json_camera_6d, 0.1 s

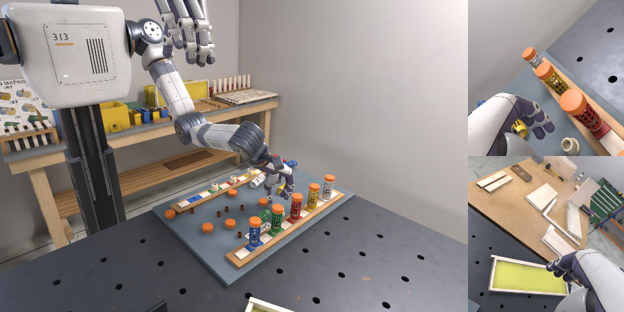R -77 -164 439, -1 90 43, 65 33 -69, 96, tips 15 -12 123, 21 106 124, 4 106 125, -13 107 122, -28 104 102. L 126 119 803, -1 90 43, -85 22 -48, 37, tips 15 -21 124, 24 -73 126, 6 -73 125, -10 -41 65, -22 -39 59. Base. Camera 1378, 1 -90 -43
{"right": {"position": [-0.077, -0.164, 0.439], "rotation": [0.762, -0.272, 0.588, 0.648, 0.331, -0.686], "gripper": 0.096, "thumb": [0.015, -0.012, 0.123], "index": [0.021, 0.106, 0.124], "middle": [0.004, 0.106, 0.125], "ring": [-0.013, 0.107, 0.122], "little": [-0.028, 0.104, 0.102]}, "left": {"position": [0.126, 0.119, 0.803], "rotation": [0.530, 0.366, -0.765, -0.848, 0.220, -0.482], "gripper": 0.037, "thumb": [0.015, -0.021, 0.124], "index": [0.024, -0.073, 0.126], "middle": [0.006, -0.073, 0.125], "ring": [-0.010, -0.041, 0.065], "little": [-0.022, -0.039, 0.059]}, "base": [0.000, 0.000, 0.000]}

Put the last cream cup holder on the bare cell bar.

{"right": {"position": [-0.077, -0.164, 0.439], "rotation": [0.762, -0.272, 0.588, 0.648, 0.331, -0.686], "gripper": 0.096, "thumb": [0.015, -0.012, 0.123], "index": [0.021, 0.106, 0.124], "middle": [0.004, 0.106, 0.125], "ring": [-0.013, 0.107, 0.122], "little": [-0.028, 0.104, 0.102]}, "left": {"position": [0.137, 0.137, 0.805], "rotation": [0.631, 0.332, -0.701, -0.776, 0.263, -0.573], "gripper": 0.037, "thumb": [0.015, -0.021, 0.124], "index": [0.024, -0.073, 0.126], "middle": [0.006, -0.073, 0.125], "ring": [-0.010, -0.041, 0.065], "little": [-0.021, -0.039, 0.059]}, "base": [0.000, 0.000, 0.000]}
